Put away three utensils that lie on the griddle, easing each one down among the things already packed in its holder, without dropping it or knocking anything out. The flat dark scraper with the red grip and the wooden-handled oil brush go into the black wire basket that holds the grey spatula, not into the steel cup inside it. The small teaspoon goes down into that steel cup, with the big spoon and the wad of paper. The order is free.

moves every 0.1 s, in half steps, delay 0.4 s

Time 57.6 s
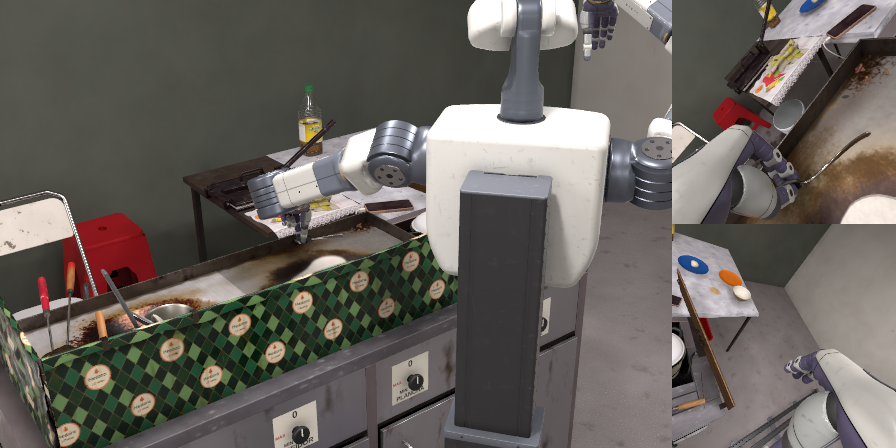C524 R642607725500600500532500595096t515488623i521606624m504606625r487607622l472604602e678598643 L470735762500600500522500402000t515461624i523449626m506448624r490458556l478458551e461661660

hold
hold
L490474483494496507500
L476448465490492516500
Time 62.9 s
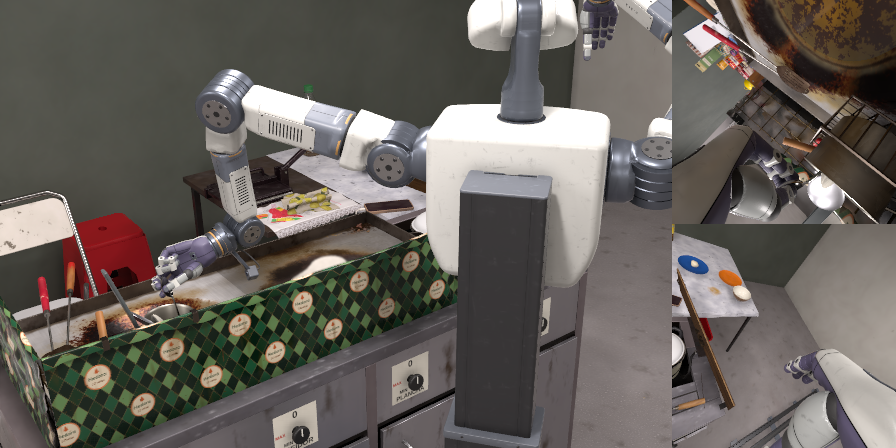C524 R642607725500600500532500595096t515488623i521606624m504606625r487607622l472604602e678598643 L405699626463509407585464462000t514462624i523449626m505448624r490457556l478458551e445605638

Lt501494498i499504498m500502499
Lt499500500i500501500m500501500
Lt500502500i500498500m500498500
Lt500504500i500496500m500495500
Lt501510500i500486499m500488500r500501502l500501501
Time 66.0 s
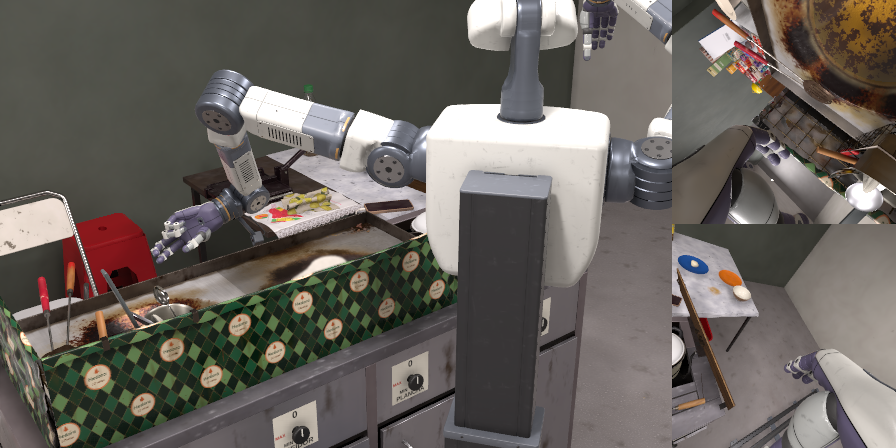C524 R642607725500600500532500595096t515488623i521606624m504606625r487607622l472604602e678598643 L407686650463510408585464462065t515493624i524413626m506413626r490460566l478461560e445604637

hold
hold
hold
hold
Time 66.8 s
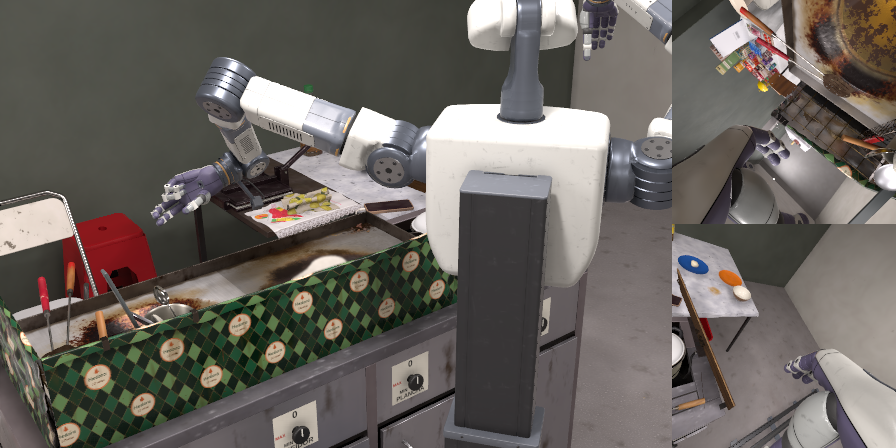C524 R642607725500600500532500595096t515488623i521606624m504606625r487607622l472604602e678598643 L408671658463509408585464462065t515493624i524413626m506413626r490460566l478461560e446598635

hold
hold
hold
hold
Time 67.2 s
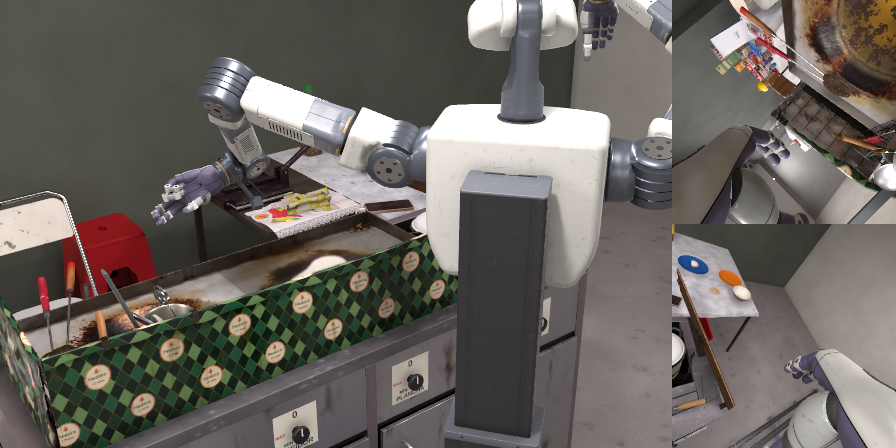C524 R642607725500600500532500595096t515488623i521606624m504606625r487607622l472604602e678598643 L408671658463509408585464462065t515493624i524413626m506413626r490460566l478461560e446598635

hold
hold
hold
hold
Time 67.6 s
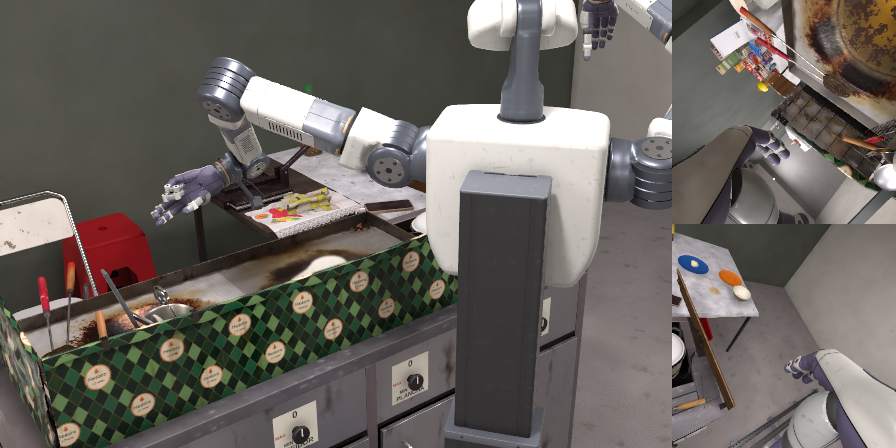C524 R642607725500600500532500595096t515488623i521606624m504606625r487607622l472604602e678598643 L408671658463509408585464462065t515493624i524413626m506413626r490460566l478461560e446598635

done
